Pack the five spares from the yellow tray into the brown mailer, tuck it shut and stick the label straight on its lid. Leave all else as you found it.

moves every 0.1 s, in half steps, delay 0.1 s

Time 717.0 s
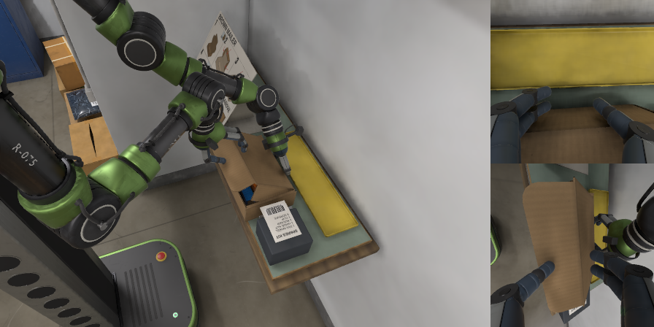C551 R493671400550584521578446532050t500466645i512533647m488533647e432619322 L535702418529596507524500403060t500539645i512462647m488462646e442602424

hold
hold
L496496500
hold
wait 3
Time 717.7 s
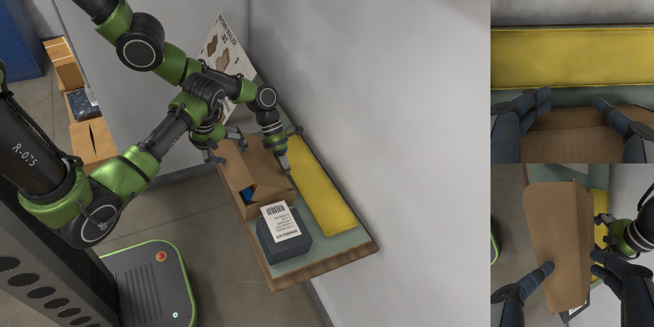C551 R493671400550584521578446532050t500466645i512533647m488533647e432619322 L535702418529596507524500403060t500539645i512462647m488462646e441602424

R500504500499500502500
R501510503499500504500
R507514505
R510518506
R517518506
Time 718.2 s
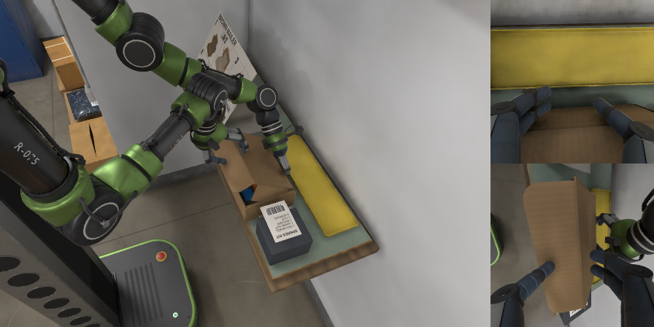C551 R494673401549585520579447532050t500466645i512533647m488533647e433619323 L535702418529596507524500403060t500539645i512462647m488462646e441602424

R521518508
R524516509t500499501
R524514509
R524514509 Lt500501500
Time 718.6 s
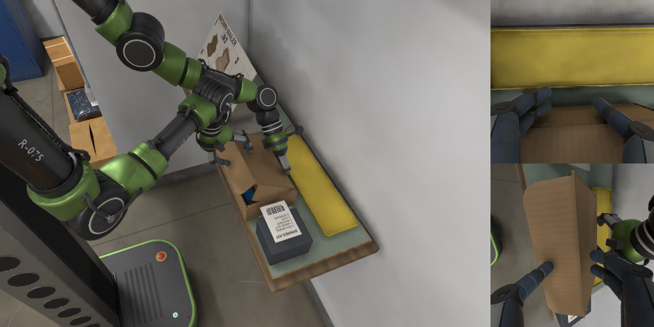C551 R497676402548585520579448532052t500464646i512533647m488533647e435619326 L535702418529596507525500403060t500539645i512462647m488462646e441602424

R524514509t500503500
R524512509
R522512509t500505499 L496498499
R517514506
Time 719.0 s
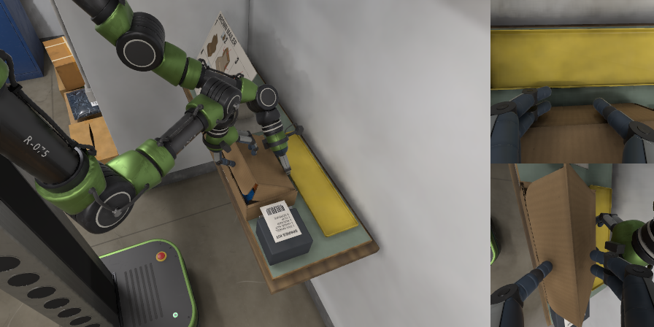C551 R501678404548585520579448532053t500463646i512533647m488533647e437618328 L535702418529596507525500403060t500539645i512462647m488462646e441602424

R511516504t500505499
R506514502
Rt500503500
R501504498
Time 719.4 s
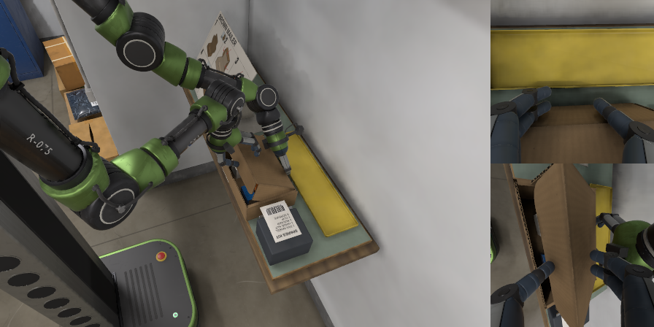C551 R503680405548585520579448532050t500466645i512533647m488533647e438618330 L535702418529596508525500403060t500539645i512462647m488462646e441602424

hold
hold
R498510499
R494518498
R491526496500502500500
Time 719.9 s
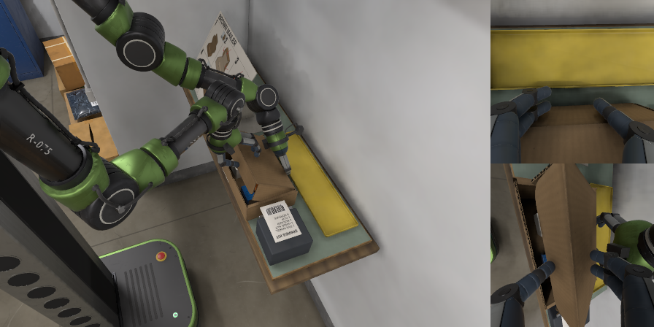C551 R503681405548585520579448532049t500467645i512533647m488533647e438618330 L535702418529596508525500403060t500539645i512462647m488462646e441602424

R489528496499500504500t500501501
R489528496498500506500
R489528496497500507500t500498500i500501499m500501499
R481526493496500509500i500501500 Lt500500501
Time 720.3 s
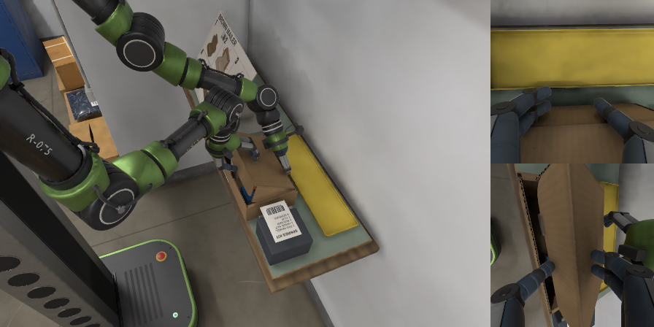C551 R502685404547586519580449532051t500466646i512534647m488534647e438618330 L535702418529596508525500403060t500539645i512462647m488462646e441602424

R476526491496500511500t500497500i500503500m500503500
R475524488495500513500t500497499i500504500m500503500
R476524489494500515500t500495499i500505500m500505500
R478522489494500515500t500495500i500505500m500505500
